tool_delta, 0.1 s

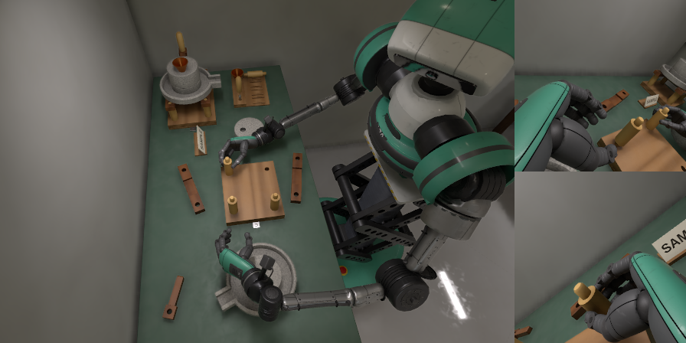R -104 891 636, -37 20 -91, -93 -5 37, 24, tips 16 27 124, 21 66 125, 4 66 125, -13 63 121, -28 63 109. L -57 820 338, 9 44 89, 99 5 -12, 36, tips 15 -21 125, 21 -72 125, 4 -72 125, -12 -73 122, -28 -75 110. Base. Camera 976, 0 83 56, 100 0 0

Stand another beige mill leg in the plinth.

R492499502500499500485t499527490i499484495m500492497r500496499l500500500 L500499500500500500499t500500500i500500500m500500500r500500500l500499500 B500500500
